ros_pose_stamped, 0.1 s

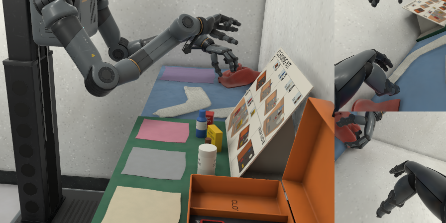R 671 34 1077, 96 3 -27, 6 95 32, 96, tips 17 -13 122, 29 106 123, 6 107 125, -13 40 67. L 660 216 887, 40 -30 -87, -70 52 -50, 54, tips 17 -12 124, 27 -82 125, 6 -82 124, -13 -40 67. Base. Camera 563 -1479 1336, -8 93 -36, 99 10 3
right_pose: {position: {x: 0.6705, y: 0.0337, z: 1.0768}, orientation: {x: 0.122, y: 0.787, z: 0.109, w: 0.594}}
right_gripper: {position: 0.0960}
right_thumb: {thumb_x: 0.0169, thumb_y: -0.0129, thumb_z: 0.1219}
right_index: {index_x: 0.0291, index_y: 0.1060, index_z: 0.1235}
right_middle: {middle_x: 0.0056, middle_y: 0.1071, middle_z: 0.1246}
right_ring: {ring_x: -0.0131, ring_y: 0.0402, ring_z: 0.0670}
left_pose: {position: {x: 0.6602, y: 0.2158, z: 0.8868}, orientation: {x: -0.433, y: 0.864, z: -0.231, w: 0.113}}
left_gripper: {position: 0.0537}
left_thumb: {thumb_x: 0.0171, thumb_y: -0.0117, thumb_z: 0.1239}
left_index: {index_x: 0.0267, index_y: -0.0819, index_z: 0.1248}
left_middle: {middle_x: 0.0056, middle_y: -0.0819, middle_z: 0.1244}
left_ring: {ring_x: -0.0131, ring_y: -0.0404, ring_z: 0.0670}
base: {forward: 0.0000, left: 0.0000, turn_left: 0.000}

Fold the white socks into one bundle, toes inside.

right_pose: {position: {x: 0.6608, y: -0.0107, z: 1.0278}, orientation: {x: 0.243, y: 0.858, z: 0.107, w: 0.441}}
right_thumb: {thumb_x: 0.0168, thumb_y: -0.0127, thumb_z: 0.1219}
right_index: {index_x: 0.0291, index_y: 0.1059, index_z: 0.1235}
right_middle: {middle_x: 0.0056, middle_y: 0.1070, middle_z: 0.1246}
right_ring: {ring_x: -0.0133, ring_y: 0.0397, ring_z: 0.0677}
left_pose: {position: {x: 0.6603, y: 0.2157, z: 0.8869}, orientation: {x: -0.433, y: 0.864, z: -0.231, w: 0.114}}
left_gripper: {position: 0.0540}
left_thumb: {thumb_x: 0.0172, thumb_y: -0.0115, thumb_z: 0.1239}
left_index: {index_x: 0.0267, index_y: -0.0821, index_z: 0.1248}
left_middle: {middle_x: 0.0056, middle_y: -0.0812, middle_z: 0.1246}
left_ring: {ring_x: -0.0131, ring_y: -0.0405, ring_z: 0.0670}
base: {forward: 0.0001, left: 0.0000, turn_left: 0.000}
